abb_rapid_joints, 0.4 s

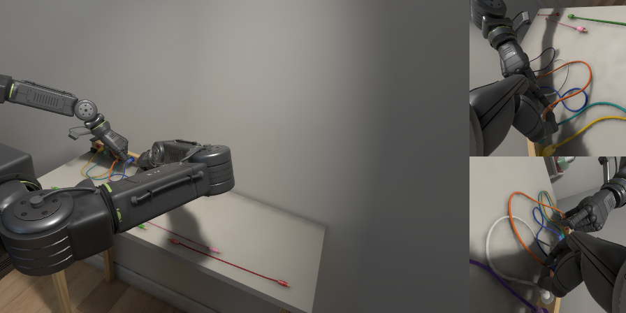R joints 94 31 -115 89 98 -19 -46, 598 -35 35, 48 3 -87, 0 100 4, 0, tips 14 30 91, 16 45 92, 6 37 62, -8 33 55, -18 33 50. L joints 95 36 -110 86 119 -39 -58, 574 81 50, 23 1 -97, -2 100 0, 2, tips 14 -27 91, 15 -47 92, 6 -37 55, -8 -35 49, -18 -34 44. Torso joints 639. Base. Camera -144 -527 647, 84 23 -50, 35 -92 16
T_ROB_R: MoveAbsJ [93.9,30.9,-115.1,88.8,98.1,-19.4,-46.1], vmax, fine, tool0;
T_ROB_R: g_MoveTo 0.0;
T_ROB_R: Set_thumb [14.5,29.6,90.6];
T_ROB_R: Set_index [15.7,45.5,91.6];
T_ROB_R: Set_middle [5.6,36.8,61.9];
T_ROB_R: Set_ring [-8.3,33.3,55.5];
T_ROB_R: Set_little [-18.0,32.7,50.2];
T_ROB_L: MoveAbsJ [94.7,35.7,-110.4,85.9,118.6,-38.5,-58.3], vmax, fine, tool0;
T_ROB_L: g_MoveTo 1.9;
T_ROB_L: Set_thumb [14.1,-27.4,90.9];
T_ROB_L: Set_index [15.4,-46.9,91.9];
T_ROB_L: Set_middle [5.7,-36.8,54.8];
T_ROB_L: Set_ring [-8.3,-34.9,49.1];
T_ROB_L: Set_little [-18.2,-34.1,44.5];
Set_torso [639.3];
Set_base [0.0,0.0,0.0];

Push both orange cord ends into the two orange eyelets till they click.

T_ROB_R: MoveAbsJ [92.9,30.7,-114.4,87.7,98.8,-19.7,-47.6], vmax, fine, tool0;
T_ROB_R: g_MoveTo 0.2;
T_ROB_R: Set_thumb [14.7,35.8,90.6];
T_ROB_R: Set_index [16.8,38.6,90.5];
T_ROB_R: Set_middle [5.1,37.0,62.0];
T_ROB_R: Set_little [-17.5,32.6,49.4];
T_ROB_L: MoveAbsJ [94.6,35.7,-110.3,85.8,118.7,-38.6,-58.4], vmax, fine, tool0;
T_ROB_L: g_MoveTo 0.0;
T_ROB_L: Set_thumb [14.2,-31.4,89.2];
T_ROB_L: Set_index [16.1,-42.6,89.8];
T_ROB_L: Set_middle [5.7,-36.9,55.0];
T_ROB_L: Set_ring [-8.4,-34.9,49.2];
T_ROB_L: Set_little [-18.0,-34.0,44.5];
Set_base [0.2,0.0,0.0];
